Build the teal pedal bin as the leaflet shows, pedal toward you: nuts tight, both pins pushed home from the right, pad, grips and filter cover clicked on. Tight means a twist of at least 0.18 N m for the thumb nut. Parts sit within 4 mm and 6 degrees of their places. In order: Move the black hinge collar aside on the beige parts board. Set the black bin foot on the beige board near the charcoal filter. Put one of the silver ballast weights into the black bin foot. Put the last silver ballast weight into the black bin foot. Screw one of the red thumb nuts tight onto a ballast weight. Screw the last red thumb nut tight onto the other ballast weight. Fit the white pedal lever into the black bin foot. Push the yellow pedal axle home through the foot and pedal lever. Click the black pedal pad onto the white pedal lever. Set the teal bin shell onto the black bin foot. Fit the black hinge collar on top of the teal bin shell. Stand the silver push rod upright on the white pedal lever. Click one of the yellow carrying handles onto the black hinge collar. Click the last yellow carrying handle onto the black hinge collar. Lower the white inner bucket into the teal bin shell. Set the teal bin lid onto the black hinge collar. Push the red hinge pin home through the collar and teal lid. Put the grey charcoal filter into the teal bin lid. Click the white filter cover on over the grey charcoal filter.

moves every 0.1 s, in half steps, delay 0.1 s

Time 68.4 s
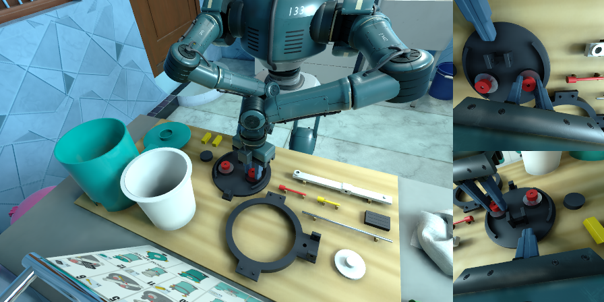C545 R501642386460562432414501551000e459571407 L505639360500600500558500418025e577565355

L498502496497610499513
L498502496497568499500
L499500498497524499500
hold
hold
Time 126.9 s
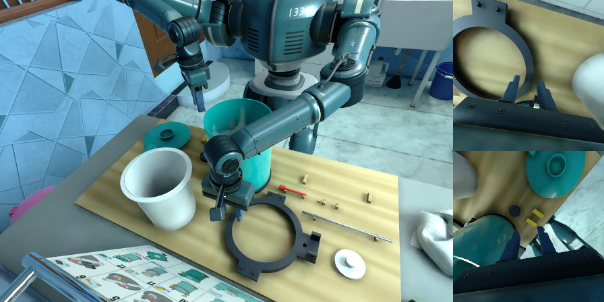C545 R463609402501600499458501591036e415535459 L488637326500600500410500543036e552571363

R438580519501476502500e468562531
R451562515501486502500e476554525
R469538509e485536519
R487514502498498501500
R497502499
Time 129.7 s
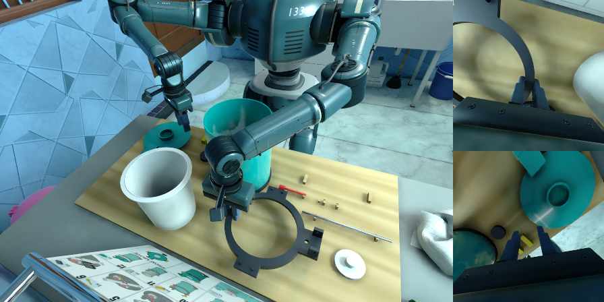C545 R450626405501600499444501583036e409546465 L488632326500600499413500549016e554566361

L506390513500548500500
L510394517502552499500
L514394524501554497500
L517400534499554498500
L517406545500554500500
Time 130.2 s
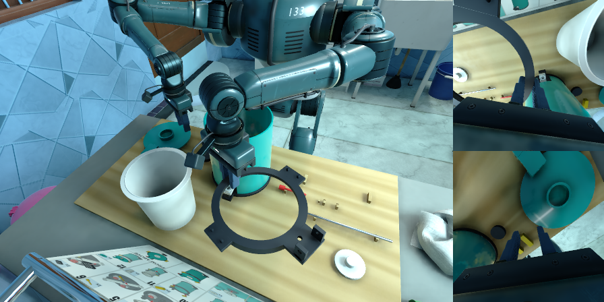C545 R450626405501600499444501583036e409546465 L491602331500600499445501583016e561551360

L521420561502552499500
L522438578501552497500
L525460592499554498500e539470499
L525478603500554500500
L524494606502552499500
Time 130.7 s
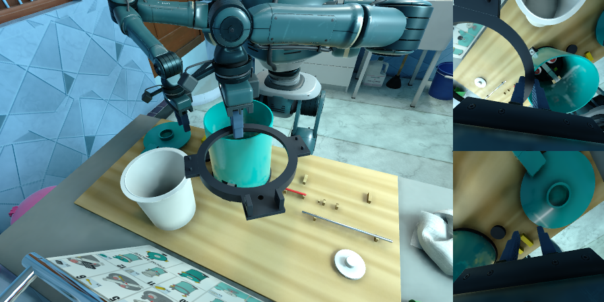C545 R450626405501600499444501583036e409547465 L497584352500600499494501600016e571542359

L523504607502552499500
L524512609502550499500
L524516606502544499500
L523518593502530499500
L520518573502514499500
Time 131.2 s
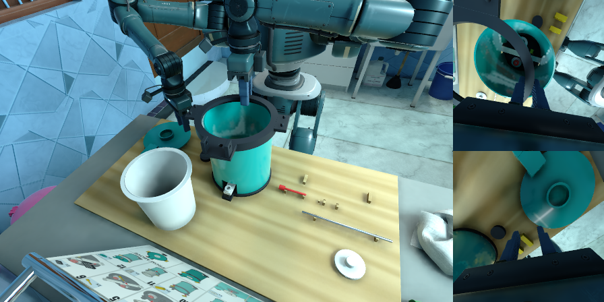C545 R450626405501600499444501583036e409547465 L503586381501600499539501592016e574542359

L511514541501506502500
hold
hold
hold
L499506498
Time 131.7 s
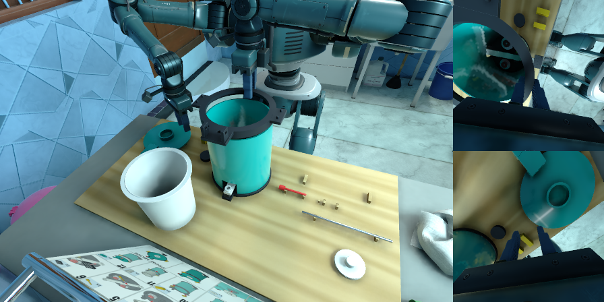C545 R450626405501600499444501583036e409547465 L505589388500600500543500590016e574542359

L499512498
L500514500
L500516500
L500518500
L500520500
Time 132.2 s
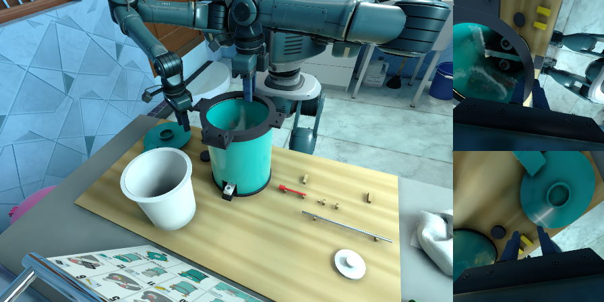C545 R450626405501600499444501583036e409547465 L505592388500600500543500590016e574545358

L500512500
L500504500
hold
hold
L500502500500500500509
hold
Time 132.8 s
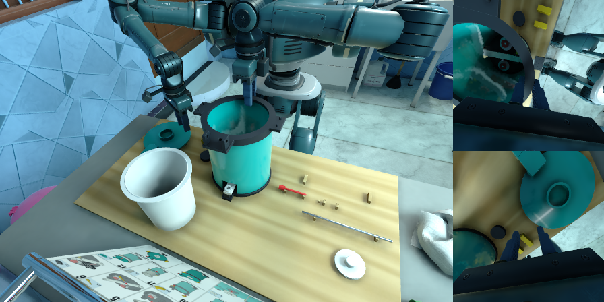C545 R450626405500600499444501583036e409547465 L505594388500600500543500590016e574545358

L500502500500500500516
hold
hold
hold
R510504497499494503483 L500488500
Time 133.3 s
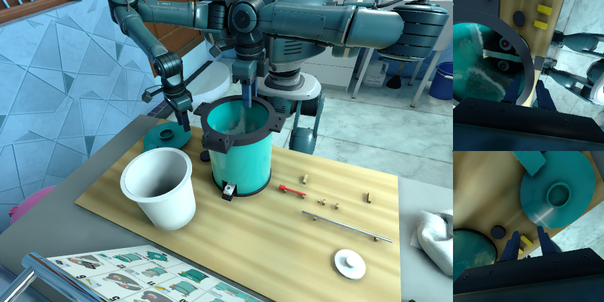C545 R450626405501600499444501583036e409547465 L505594388500600500543500590032e574546358

R526514494496480506500 L500470500
R538520491488460512467 L507454492499498498500e510470506
R543520488480438519500 L523444478499492498500
R547520486474424519500 L545454460498476496500
R550518485472420516500e498526486 L569476440498454492500
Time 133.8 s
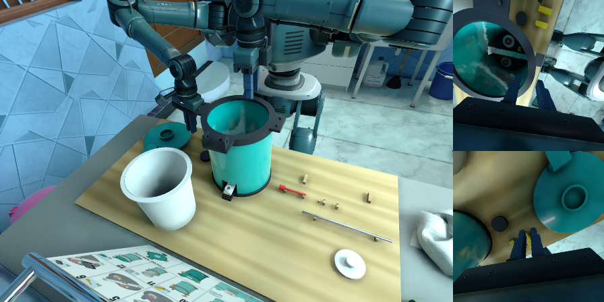C545 R459630403492599486418501557002e411547456 L509584385501600499538500592032e579539359

R552516484469420513500e494532496 L580498430499436489494
R553516486466420508500e488538512 L578516431498424487500
R556514486467420500500e483548530 L571528435500420487500
R561512488467418496500e480560545 L567536437502418486500
R564508494467418491500e485558552 L563544436505418487500
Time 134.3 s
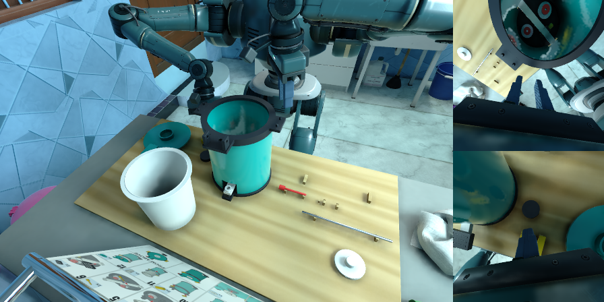C545 R474635400509589455402501483000e408559461 L529587367511599504473499596026e599542359

R564506500469420486500e487544551 L559550438507418488500
R562504504473424482500e493524532 L553550443508424489500
R556504506479432479500e501486497 L545544450507432492500e523514502
R551502509481438480500e512442452 L540540454507438492500e533522504
R548500508485450483500 L543544450508432494500e536532505
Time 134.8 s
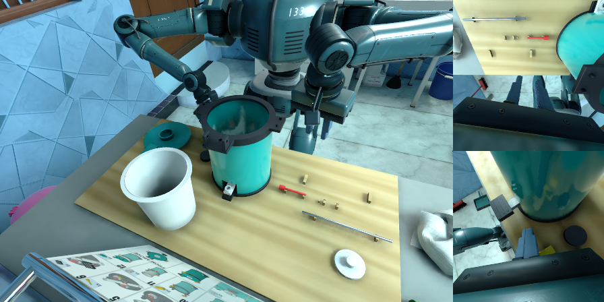C545 R491636401555571456437501422000e408560462 L544599352513597520416500554026e610549360

R546500504489464487500 L548552443512424497500e542532509
R532500502495480494500 L549554441513420498500
R512500503 L547552442513418498500
L546552440513418500500
L545552436513420505500
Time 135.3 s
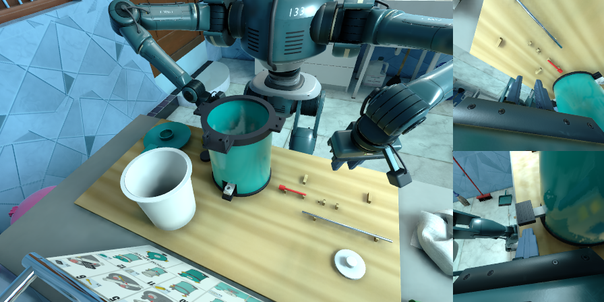C545 R499636402569564466456500410000e413551450 L557613336493593535402500482026e621558362

L546554434512420506500
L546554434510420506500
L548556430509424509500
L550558425507430510500
L547554433503450507500
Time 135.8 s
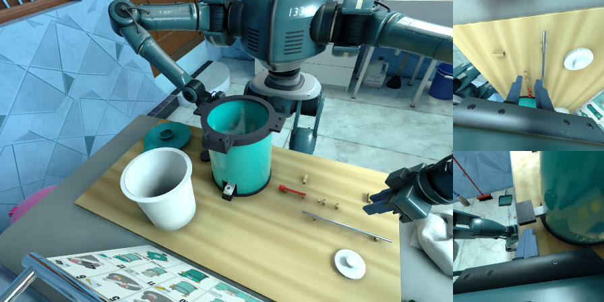C545 R499636402569564466456500410000e413551450 L570628317461588529441500419026e628566366

L539542448499476503500
L521524470498492501500
L506510490
hold
hold
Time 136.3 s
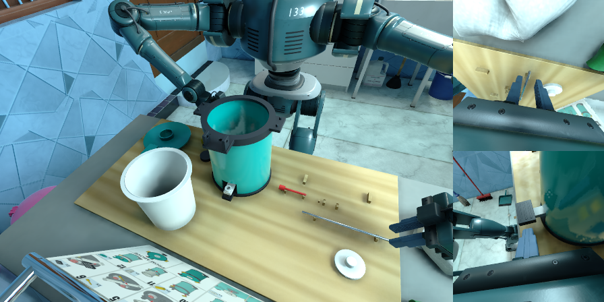C545 R499636402569564466456500410000e413551450 L578636308454586522456500410026e626570365

R507500497 L498510501
R515500495 L498520501502498499500
R513500494 L498528501
R507500497 L498528501
R505500497 L500522500
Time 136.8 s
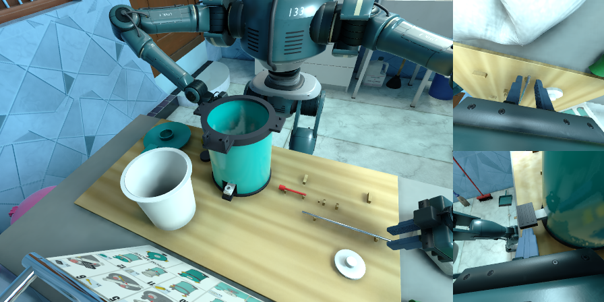C545 R501636401569564466456500410000e412555450 L577641308455586522457501410026e624572364

R505498497 L500510500498500501474
L500504500
R502500499
R502500499
hold
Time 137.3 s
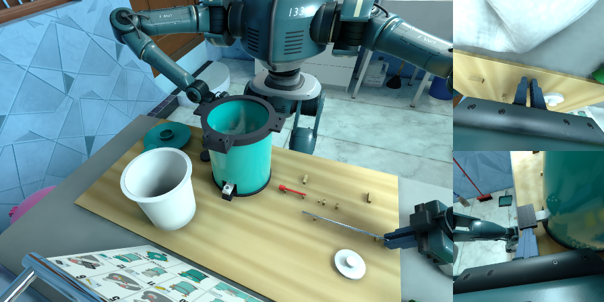C545 R502636401569564466456500410000e412556450 L577643308454586521457500410005e624573364

hold
R484488503500502500500 L498474501e503482496
R465476506502508504500 L493448503499502498500
R458472500508524512500e481492558 L485434510497508495500
R454474496515540517500e470542581 L474432515496514491500
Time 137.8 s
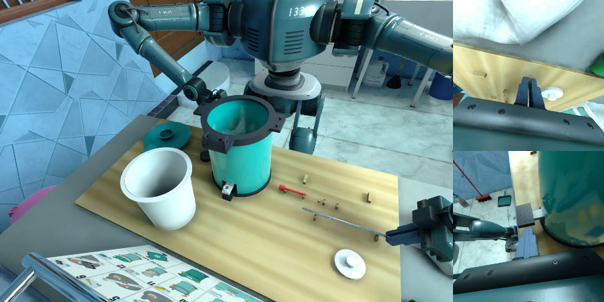C545 R497633401565566464452500412000e410552457 L576636309456587522456500410005e626568365

R443472492518552523518e478542569 L467426518494520487500
R436470496526564525500e492508530 L461424521489530481500
R430472498532574525531e505480496 L456422524482540477500
R426476507537578522500e510466480 L451422523480544476500
R427488520542578518514e513464472 L449424523475546476500
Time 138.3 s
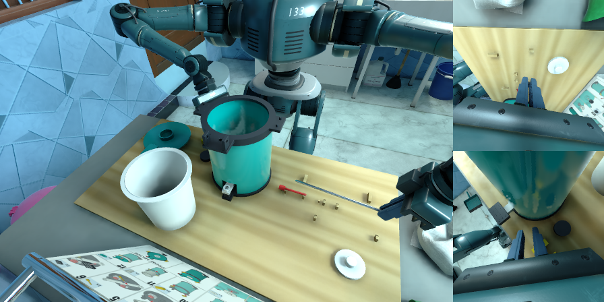C545 R481625400524586456411501454026e408553464 L566615314477595520433500426005e622556363

R439514530543576510500e511476468 L446424522473546477500
R458538532542576504500e512494456 L446424522473546480500
R489554523544576499500e521508428 L443424521471546485500
R515556508539570494500e530516415 L441424520470546488500
R533546495528550493500 L442426519468546489500
